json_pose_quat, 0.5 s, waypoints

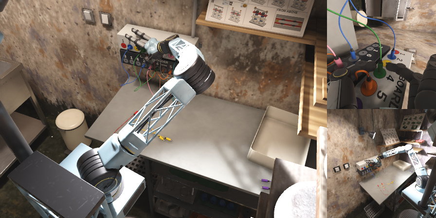R 810 341 352, 8 87 -49, -9 50 86, 23, tips 0 -25 158, 30 125 157, 0 21 160, -30 125 157. Base. Camera -249 -486 1239, 59 37 -72, 52 -85 -2
{"arm": {"position": [0.810, 0.341, 0.352], "rotation": [0.058, -0.016, 0.863, 0.502], "gripper": 0.023, "thumb": [0.000, -0.025, 0.158], "index": [0.030, 0.125, 0.157], "middle": [0.000, 0.021, 0.160], "ring": [-0.030, 0.125, 0.157]}, "base": [0.000, 0.000, 0.000]}

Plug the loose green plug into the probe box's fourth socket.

{"arm": {"position": [0.796, 0.341, 0.349], "rotation": [0.114, 0.015, 0.857, 0.503], "gripper": 0.021, "thumb": [0.000, -0.023, 0.158], "middle": [0.000, 0.020, 0.160], "ring": [-0.030, 0.124, 0.157]}}
